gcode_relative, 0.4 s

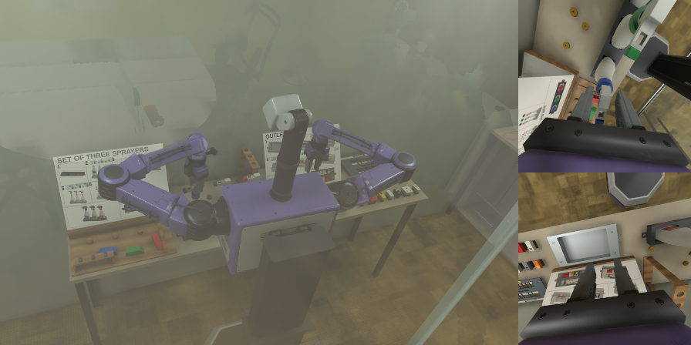R 405 -336 274, 1 0 -100, -4 100 0, 34. L 410 174 265, 0 0 -100, -95 -31 0, 40. Base. Camera -717 455 1361, 68 -33 -65, -34 -93 12

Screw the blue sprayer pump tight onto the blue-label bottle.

T2 G91 G1 X-0.1 Y0.8 Z17.7 A-0.5 B0.0 C28.8 S40.1
